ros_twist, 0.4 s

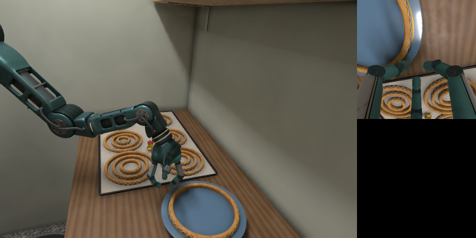R 395 -469 85, 1 -1 -100, -32 95 -1, 32, tips 0 -25 152, 21 12 152, -21 12 153. Base. Camera -3 -859 583, 68 60 -43, 68 -73 7

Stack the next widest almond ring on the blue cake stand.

twist: {linear: {x: -0.011, y: 0.235, z: -0.006}, angular: {x: 0.01, y: 0.01, z: -0.11}}
gripper: {position: 0.033}
thumb: {thumb_x: 0.000, thumb_y: 0.000, thumb_z: 0.000}
index: {index_x: 0.000, index_y: 0.000, index_z: 0.000}
middle: {middle_x: 0.000, middle_y: 0.000, middle_z: 0.000}
cmd_vel: {linear: {x: 0.001, y: 0.000}, angular: {z: 0.002}}
